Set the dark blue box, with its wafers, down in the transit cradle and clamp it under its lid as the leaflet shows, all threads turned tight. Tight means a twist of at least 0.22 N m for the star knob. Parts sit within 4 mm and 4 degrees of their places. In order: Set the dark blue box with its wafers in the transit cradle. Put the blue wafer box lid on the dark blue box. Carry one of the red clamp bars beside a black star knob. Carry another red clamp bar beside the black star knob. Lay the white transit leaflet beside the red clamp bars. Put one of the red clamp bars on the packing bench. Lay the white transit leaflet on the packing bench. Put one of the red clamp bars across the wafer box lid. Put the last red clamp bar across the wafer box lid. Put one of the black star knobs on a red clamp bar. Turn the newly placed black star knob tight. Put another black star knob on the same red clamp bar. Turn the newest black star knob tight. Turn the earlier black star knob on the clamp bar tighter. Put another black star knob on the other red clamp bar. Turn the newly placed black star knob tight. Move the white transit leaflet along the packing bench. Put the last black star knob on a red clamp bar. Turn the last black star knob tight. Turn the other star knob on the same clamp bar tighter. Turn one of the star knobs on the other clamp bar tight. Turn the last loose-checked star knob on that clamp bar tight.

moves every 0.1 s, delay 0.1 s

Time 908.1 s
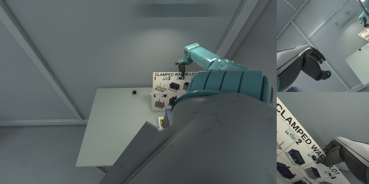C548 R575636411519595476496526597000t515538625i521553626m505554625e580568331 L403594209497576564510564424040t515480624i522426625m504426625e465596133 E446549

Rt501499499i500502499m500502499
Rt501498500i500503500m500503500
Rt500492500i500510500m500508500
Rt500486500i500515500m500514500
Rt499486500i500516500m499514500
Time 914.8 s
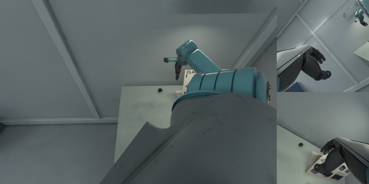C548 R558619389506599487527511596048t515515624i521578626m504578625e585583310 L404594208497576564510564424040t515480624i522426625m504426625e466597134 E446549

R500525500e488535497 L500526500e502524504
R500523500e490531499 L500523500e501523503
R500522500e490530499 L500521500e500522503
R500521500e490530499 L500521500e500522503
R500521500e489531499 L500521500e500522503
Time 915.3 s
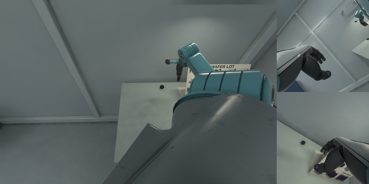C548 R560620388506599487527511596048t515515624i521578626m504578625e583587308 L406595207497576564510564424040t515480624i522426625m504426625e469596134 E446549

R500521500e488531499 L500521500e500522503
R500517500e488530501 L500516500e499521502
R500508500e489523501 L500509500e498515501
Re492512501 Le499506501
hold
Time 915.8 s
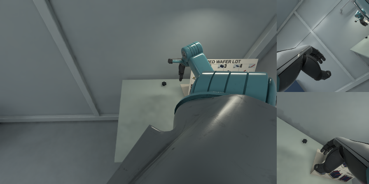C548 R562617386506599488526510596048t515515624i521578626m504578625e578593306 L408593206497577564510564424040t515480624i522426625m504426625e471597134 E446549

hold
hold
R499502500 L500500500
R493508501501503500500
R486515502503506501500
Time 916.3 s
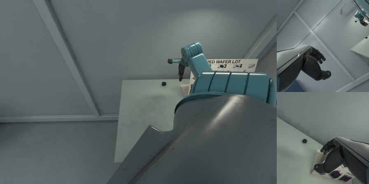C548 R561619387506599488528510595048t515515624i521578626m504578625e577594306 L408593206497576564510564424040t515480624i522426625m504426625e471597134 E446549

R482522506504508502500
R481526509505509502500
R481530515506510502500
R482533521506510502500
R485535527505508502500
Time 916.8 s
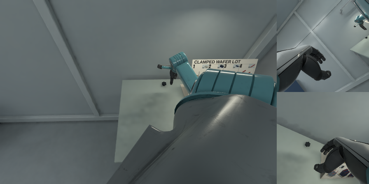C548 R552631392502600495542504591048t515515624i521578626m504578625e570599306 L408593206497576564510564424040t515480624i522426625m504426625e471597134 E446549

R488535530504507501500
R492532530503505501500
R495527529503503501500
R498523526
R500520524
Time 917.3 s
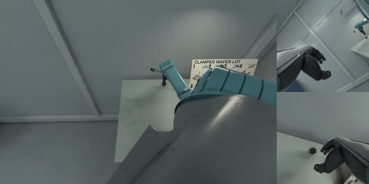C548 R547649408499600500551500586048t515515624i521578626m504578625e555599316 L408593206497576564510564424040t515480624i522426625m504426625e471597134 E446549

R501518523
R501516521
R501510513
hold
R501500501
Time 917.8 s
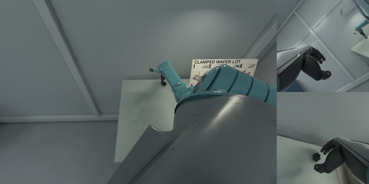C548 R547656416499600500550500586048t515515624i521578626m504578625e550596324 L408593206497576564510564424040t515480624i522426625m504426625e471597134 E446549

hold
hold
R502503503
R505507507
R506512509
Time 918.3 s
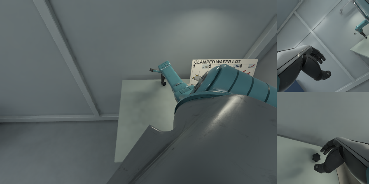C548 R547656417499600501550500586048t515515624i521578626m504578625e550595324 L408593206497576564510564424040t515480624i522426625m504426625e471597134 E446549

R505517508
R503518506
R502516504
R501513503
R501510502
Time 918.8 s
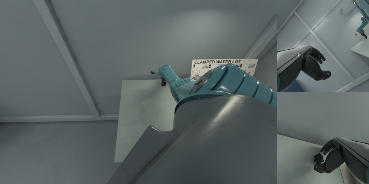C548 R549665421499600501550500586048t515515624i521578626m504578625e544590332 L408593206497576564510564424040t515480624i522426625m504426625e471597134 E446549

hold
hold
R500500500
Rt500505500i500495500m500495500
hold
Rt500505500i500495500m500495500
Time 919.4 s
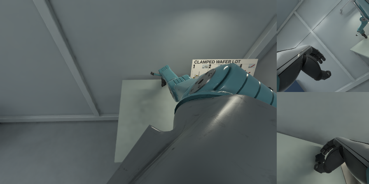C548 R550667421499600501550500586044t515517624i521576626m504576625e543589333 L408593206497576564510564424040t515480624i522426625m504426625e471597134 E446549

Rt500504500i500494500m500495500
Rt500504500i500494500m500495500
Rt500504500i500494500m500495500
Rt500504500i500494500m500495500
Rt500499500i500499500m500495500
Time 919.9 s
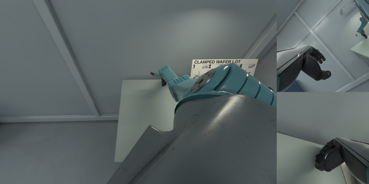C548 R550666421499600501550500586032t515522624i521569626m504569625e543589333 L408593206497576564510564424040t515480624i522426625m504426625e471597134 E446549

Rt500503499i500497499m500499500
Rt501512498i500492498m500498499
Rt502520495i499488496m500497498
Rt502522495i499487496m500495498
Ri499486496m500494498
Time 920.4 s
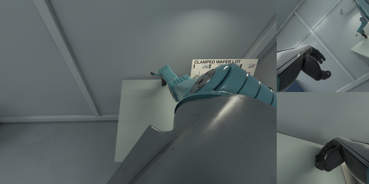C548 R550667421499600501550500586028t515524624i521567625m504567625e543589333 L408593206497576564510564424040t515480624i522426625m504426625e471597134 E446549

hold
hold
hold
R499491497
R497482493
R497478490
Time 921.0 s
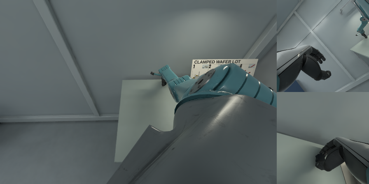C548 R549665421499600501551500586028t515524624i521567626m504567625e544590331 L408593206497577564510564424040t515480624i522426625m504426625e471597134 E446549

R495477490
R488472490499499500500
R479467490499498500500
R474463490500497500500
R472462491500496500500e503502496
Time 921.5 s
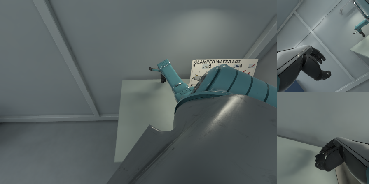C548 R544651415499600501549500587028t515524624i521567626m504567625e551596323 L408593206497576564510564424040t515480624i522426625m504426625e471597134 E446549

R469461491499492500500
R467459492499488500500
R466458493499486500500
R465458494500485500500
R464458495500485500500
